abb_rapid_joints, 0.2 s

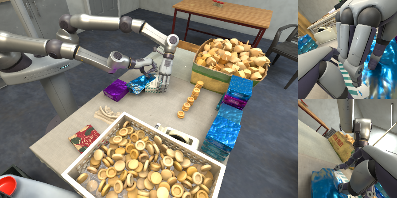R joints -44 101 30 -91 -15 62, 549 477 73, 26 46 -85, 23 82 52, 19, tips 17 21 138, 25 77 138, 5 36 98, -11 31 88. L joints 41 67 35 -153 -72 89, 602 489 28, -7 -15 -99, -75 66 -5, 106, tips 16 18 131, 29 -124 132, 6 -122 134, -18 -118 133. Camera 1157 -66 657, -54 46 -70, 62 78 4
T_ROB_R: MoveAbsJ [-43.5,100.6,30.5,-91.4,-15.0,62.0], vmax, fine, tool0;
T_ROB_R: g_MoveTo 19.1;
T_ROB_R: Set_thumb [17.4,20.9,137.7];
T_ROB_R: Set_index [24.7,76.6,138.0];
T_ROB_R: Set_middle [5.5,36.4,98.2];
T_ROB_R: Set_ring [-10.9,30.6,87.7];
T_ROB_L: MoveAbsJ [41.3,66.6,34.6,-153.0,-71.8,88.8], vmax, fine, tool0;
T_ROB_L: g_MoveTo 105.6;
T_ROB_L: Set_thumb [16.4,18.3,131.5];
T_ROB_L: Set_index [29.4,-124.2,132.0];
T_ROB_L: Set_middle [5.5,-121.6,134.0];
T_ROB_L: Set_ring [-17.8,-118.2,133.2];

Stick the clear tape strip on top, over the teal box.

T_ROB_R: MoveAbsJ [-43.2,102.0,28.4,-94.0,-15.4,64.7], vmax, fine, tool0;
T_ROB_R: g_MoveTo 18.8;
T_ROB_R: Set_thumb [18.5,20.8,137.9];
T_ROB_R: Set_index [24.7,76.8,137.5];
T_ROB_R: Set_middle [5.5,36.1,97.5];
T_ROB_R: Set_ring [-10.9,30.5,87.4];
T_ROB_L: MoveAbsJ [41.2,66.7,34.4,-153.4,-72.0,89.1], vmax, fine, tool0;
T_ROB_L: Set_thumb [16.8,13.2,132.4];
T_ROB_L: Set_index [33.4,-112.2,136.0];
T_ROB_L: Set_middle [1.5,-117.3,135.0];
T_ROB_L: Set_ring [-18.1,-118.1,133.2];
